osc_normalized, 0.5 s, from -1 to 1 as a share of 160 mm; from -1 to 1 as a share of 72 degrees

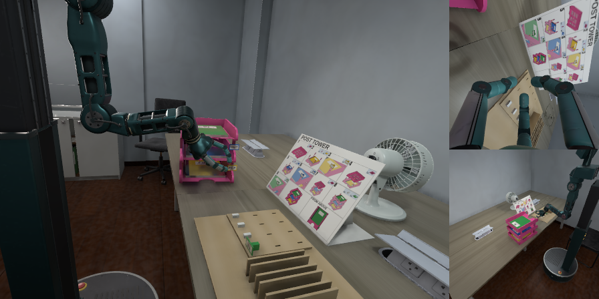R 505 -41 913, 79 -16 -60, 29 -76 58, 29, tips 0 -23 153, 20 11 153, -20 12 153. Base. Camera 215 -824 1211, 33 90 -27, 94 -32 7

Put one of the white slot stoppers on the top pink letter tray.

[-0.010, -0.371, -0.193, 0.299, 0.139, -0.693, 0.59, 0.000, 0.000, 0.000, 0.000, 0.000, 0.000, 0.000, 0.000, 0.000, 0.000, 0.000, 0.000]
